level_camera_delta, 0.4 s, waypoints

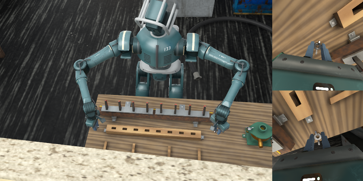R -365 1529 932, 1 100 -2, -29 -1 -96, 24. L 391 1526 872, 0 100 -1, -56 0 83, 24. Base. Camera 1589, -5 78 62, 100 7 0

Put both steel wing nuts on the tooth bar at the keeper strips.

R550407537500399501476 L437414536499407500476 B500500500
